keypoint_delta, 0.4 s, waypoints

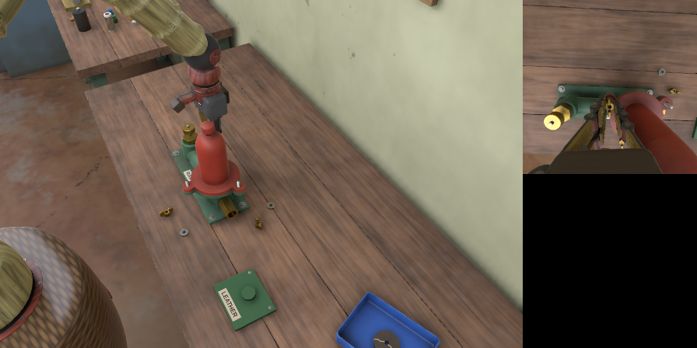R -146 775 852, 1 100 0, 54 0 -84, 14. Camera 902, -3 72 69, 100 3 0

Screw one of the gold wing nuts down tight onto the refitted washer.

R500510500502499494495499505
